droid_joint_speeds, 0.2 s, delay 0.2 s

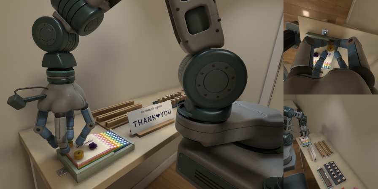R joints -68 25 14 121 -1 45 69, 357 384 861, 0 1 -100, 91 -42 0, 37, tips 0 -28 157, 28 0 158, 0 28 158, -28 0 157. Torso joints 542. Base. Camera -45 471 1106, 74 -61 -29, -63 -77 4

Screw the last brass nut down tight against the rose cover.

[0.01, -0.06, -0.28, -0.03, 0.00, 0.31, -0.18, 0.69, 0.000, -0.056, 0.000, 0.060, 0.000, 0.000, 0.000, 0.061, 0.000, -0.060, 0.000, 0.000, 0.000, 0.000, 0.000, 0.00]
